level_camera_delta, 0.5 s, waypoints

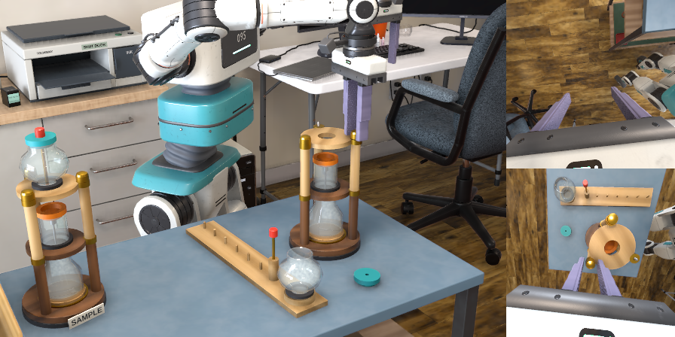R 204 506 1399, 0 100 0, -45 0 89, 32. L 352 521 2034, 0 100 1, -85 0 -53, 100. Base. Camera 779, -1 39 92, 100 2 0

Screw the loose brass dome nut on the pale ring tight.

R500500500500412500500 L500500500 B500500500
